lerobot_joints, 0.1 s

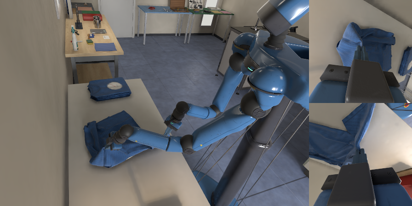R joints -38 2 116 -5 -101 146, 412 19 155, 27 9 -96, -91 35 -22, 2. L joints 3 30 69 10 -67 29, 731 217 149, 54 -13 -83, 43 -81 41, 3. Torso joints 755. Base. Camera 409 926 1061, 9 -80 -60, -98 -19 10
{"right_j1.pos": -38.2, "right_j2.pos": 1.5, "right_j3.pos": 115.7, "right_j4.pos": -5.4, "right_j5.pos": -101.5, "right_j6.pos": 146.3, "right_grip.pos": 3, "left_j1.pos": 3.2, "left_j2.pos": 29.7, "left_j3.pos": 69.3, "left_j4.pos": 9.9, "left_j5.pos": -66.6, "left_j6.pos": 29.0, "left_grip.pos": 3, "t1.pos": 755.0, "forward.pos": 0.0, "left.pos": 0.0, "turn_left.pos": 0.0}

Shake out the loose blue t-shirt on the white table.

{"right_j1.pos": -36.6, "right_j2.pos": 1.9, "right_j3.pos": 120.8, "right_j4.pos": -9.6, "right_j5.pos": -104.7, "right_j6.pos": 143.1, "right_grip.pos": 1, "left_j1.pos": 1.4, "left_j2.pos": 31.6, "left_j3.pos": 71.0, "left_j4.pos": 10.9, "left_j5.pos": -68.1, "left_j6.pos": 31.5, "left_grip.pos": 0, "t1.pos": 755.0, "forward.pos": 0.2, "left.pos": 0.2, "turn_left.pos": 0.0}
